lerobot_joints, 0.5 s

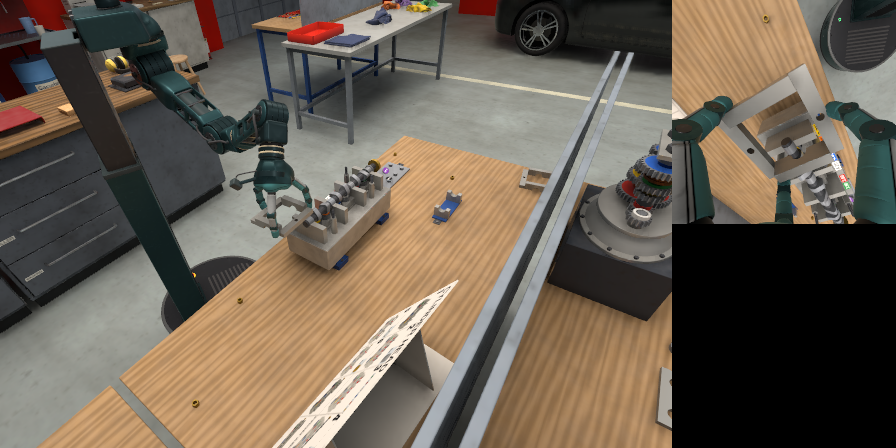R joints 73 62 62 -31 -96 -137, 201 -586 220, 0 0 -100, 60 80 0, 123, tips 0 -74 153, 53 31 153, -64 37 153. Torso joints 650. Base. Camera -35 -1304 799, 37 67 -65, 85 -52 -6
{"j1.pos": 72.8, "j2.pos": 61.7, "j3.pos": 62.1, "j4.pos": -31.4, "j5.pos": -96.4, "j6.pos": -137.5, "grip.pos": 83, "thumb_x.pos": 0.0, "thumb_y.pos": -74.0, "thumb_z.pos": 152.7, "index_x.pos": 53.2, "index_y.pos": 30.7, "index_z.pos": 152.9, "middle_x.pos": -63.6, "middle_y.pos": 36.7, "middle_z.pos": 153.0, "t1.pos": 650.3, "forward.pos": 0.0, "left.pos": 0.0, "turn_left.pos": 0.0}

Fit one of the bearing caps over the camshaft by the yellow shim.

{"j1.pos": 61.7, "j2.pos": 66.5, "j3.pos": 50.9, "j4.pos": -36.2, "j5.pos": -96.9, "j6.pos": -125.2, "grip.pos": 73, "thumb_x.pos": 0.0, "thumb_y.pos": -59.2, "thumb_z.pos": 154.1, "index_x.pos": 36.2, "index_y.pos": 22.7, "index_z.pos": 152.0, "middle_x.pos": -44.3, "middle_y.pos": 26.1, "middle_z.pos": 155.0, "t1.pos": 650.3, "forward.pos": 0.0, "left.pos": 0.0, "turn_left.pos": 0.0}
